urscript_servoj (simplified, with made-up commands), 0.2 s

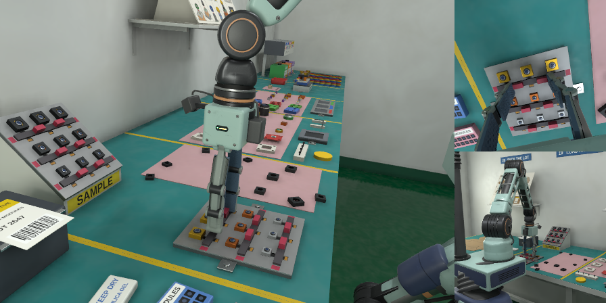R joints -24 38 0 103 3 38 21, 483 210 34, 0 4 -100, 1 -100 -4, 67. Torso joints 307. Base. Camera 330 708 330, 28 -90 -34, -94 -32 8
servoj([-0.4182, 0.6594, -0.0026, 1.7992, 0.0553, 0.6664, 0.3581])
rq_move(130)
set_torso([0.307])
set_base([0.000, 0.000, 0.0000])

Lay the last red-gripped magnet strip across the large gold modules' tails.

servoj([-0.4169, 0.6588, -0.0016, 1.8001, 0.0566, 0.6655, 0.3566])
rq_move(135)
set_base([0.000, 0.000, 0.0001])
